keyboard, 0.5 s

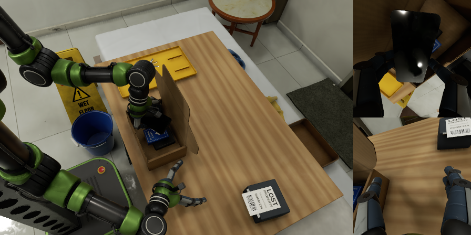R 79 851 272, 69 53 49, 48 17 -86, 126, tips 0 -75 146, 12 74 147, -12 74 147. L -70 821 514, 24 95 22, -53 31 -79, 67, tips 0 42 145, 12 -43 146, -12 -42 146. Base. Camera 1775, 3 85 53, 100 -4 0

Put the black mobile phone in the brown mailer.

L> d9 s10 i1 e4 x14
